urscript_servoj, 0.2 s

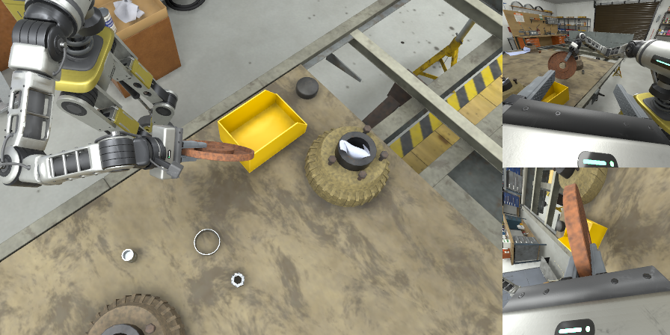R joints -3 69 27 104 -82 74 21, 449 -408 239, 61 45 -65, -3 -81 -59, 16. L joints 53 33 -23 90 -48 85 -62, 435 95 364, -25 -96 -7, -95 26 -18, 110. Torso joints 416. Camera 605 -778 969, -4 42 -91, 99 11 1
servoj([-0.0560, 1.1993, 0.4752, 1.8196, -1.4293, 1.2924, 0.3651]) # right
rq_move(218) # right
servoj([0.9313, 0.5744, -0.3958, 1.5628, -0.8465, 1.4882, -1.0875]) # left
rq_move(0) # left
set_torso([0.416])

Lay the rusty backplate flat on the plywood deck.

servoj([-0.1826, 1.1151, 0.6189, 1.8493, -1.4598, 1.2755, 0.4689]) # right
rq_move(255) # right
servoj([0.9298, 0.5764, -0.3939, 1.5657, -0.8452, 1.4877, -1.0869]) # left
